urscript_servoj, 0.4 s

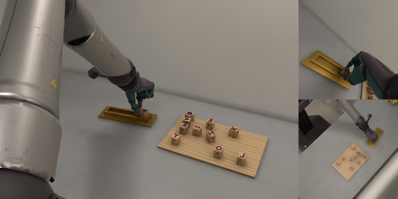R joints -30 68 -19 69 22 1 3, 735 215 55, 14 1 -99, 99 9 14, 9, tips 15 30 124, 15 63 126, 7 45 63, -10 43 56, -22 42 51. Torso joints 742. Base. Camera -42 -206 589, 78 38 -50, 43 -90 -2
servoj([-0.5231, 1.1893, -0.3294, 1.2071, 0.3796, 0.0261, 0.0453])
rq_move(231)
set_thumb([0.015, 0.030, 0.124])
set_index([0.015, 0.063, 0.126])
set_middle([0.007, 0.045, 0.063])
set_ring([-0.010, 0.043, 0.056])
set_little([-0.022, 0.042, 0.051])
set_torso([0.742])
set_base([0.000, 0.000, 0.0000])

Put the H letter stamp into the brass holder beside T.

servoj([-0.5656, 1.2436, -0.4189, 1.1184, 0.3906, 0.1763, 0.0787])
rq_move(255)
set_thumb([0.016, 0.038, 0.122])
set_index([0.016, 0.055, 0.123])
set_middle([0.007, 0.044, 0.063])
set_little([-0.021, 0.041, 0.051])
